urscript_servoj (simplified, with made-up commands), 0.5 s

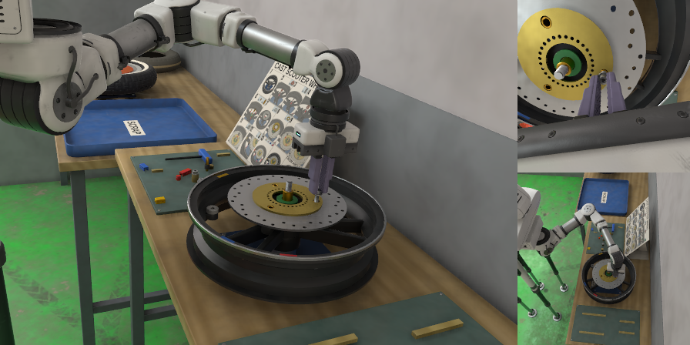R joints -45 106 93 108 76 82 -149, 709 -76 154, 0 0 -100, 100 -3 0, 10. Torso joints 648. Base. Camera 249 -801 541, 38 83 -40, 92 -38 8
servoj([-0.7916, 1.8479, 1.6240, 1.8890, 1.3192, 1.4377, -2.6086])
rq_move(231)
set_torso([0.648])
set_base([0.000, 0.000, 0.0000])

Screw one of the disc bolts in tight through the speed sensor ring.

servoj([-0.7885, 1.8346, 1.6439, 1.8931, 1.3386, 1.4223, -2.6127])
rq_move(254)
set_base([0.000, 0.000, 0.0001])
